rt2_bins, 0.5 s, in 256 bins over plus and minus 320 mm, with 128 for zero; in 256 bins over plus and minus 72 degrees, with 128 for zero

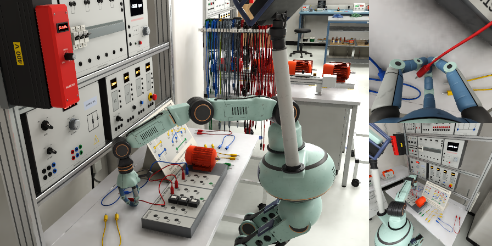R 497 419 18, -14 2 -99, 3 100 2, 2, tips 0 -15 143, 5 -4 146, -5 -3 146. Base. Camera -183 1585 881, 33 -87 -36, -94 -34 -3

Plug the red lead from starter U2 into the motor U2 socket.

0 129 128 137 128 128 128 255 128 126 129 131 130 131 125 130 131 128 128 128
